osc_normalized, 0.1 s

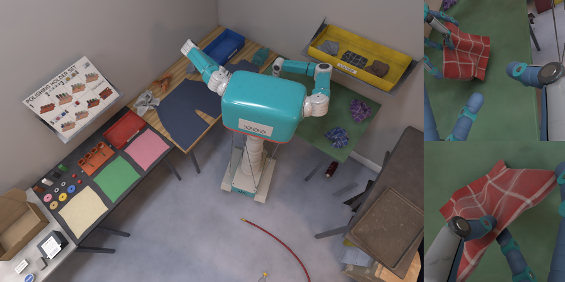R 416 -14 944, 0 0 -100, 92 -39 0, 0, tips 0 -6 123, 75 0 122, 0 7 123, -76 0 122. L 311 178 993, 0 -90 -44, -98 -8 18, 36, tips 0 25 123, 95 0 110, 0 -25 123, -97 0 108. Base. Camera -792 -85 2350, 40 22 -89, 35 -93 -8

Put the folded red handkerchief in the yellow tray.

[-0.003, -0.005, 0.035, 0.000, 0.000, 0.000, 1.00, 0.000, 0.000, 0.000, 0.000, 0.000, 0.000, 0.000, 0.000, 0.000, 0.000, 0.000, 0.000, 0.000, 0.000, 0.000, 0.000, 0.000, 0.000, 0.42, 0.000, 0.000, 0.000, 0.000, 0.000, 0.000, 0.000, 0.000, 0.000, 0.000, 0.000, 0.000, 0.000, 0.000, 0.000]
